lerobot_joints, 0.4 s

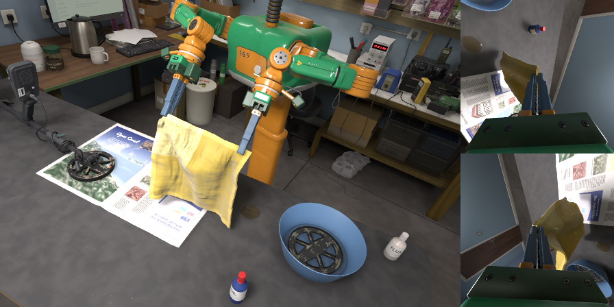R joints 111 3 -98 73 76 -63 -13, 518 66 326, 65 23 -73, -76 6 -65, 2. L joints 113 67 -100 122 67 -82 -7, 443 262 294, 60 17 -78, 69 39 61, 3. Torso joints 880. Camera 898 605 721, -61 -50 -61, -70 71 11
{"right_j1.pos": 110.9, "right_j2.pos": 2.7, "right_j3.pos": -98.2, "right_j4.pos": 73.5, "right_j5.pos": 76.1, "right_j6.pos": -62.8, "right_j7.pos": -13.1, "right_grip.pos": 3, "left_j1.pos": 113.2, "left_j2.pos": 66.6, "left_j3.pos": -99.7, "left_j4.pos": 121.8, "left_j5.pos": 67.2, "left_j6.pos": -82.1, "left_j7.pos": -7.4, "left_grip.pos": 3, "t1.pos": 880.0}

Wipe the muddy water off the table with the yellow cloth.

{"right_j1.pos": 108.0, "right_j2.pos": 0.4, "right_j3.pos": -95.7, "right_j4.pos": 65.0, "right_j5.pos": 81.8, "right_j6.pos": -60.3, "right_j7.pos": -38.4, "right_grip.pos": 0, "left_j1.pos": 116.1, "left_j2.pos": 68.1, "left_j3.pos": -99.1, "left_j4.pos": 117.8, "left_j5.pos": 67.6, "left_j6.pos": -86.0, "left_j7.pos": -21.3, "left_grip.pos": 0, "t1.pos": 880.0}
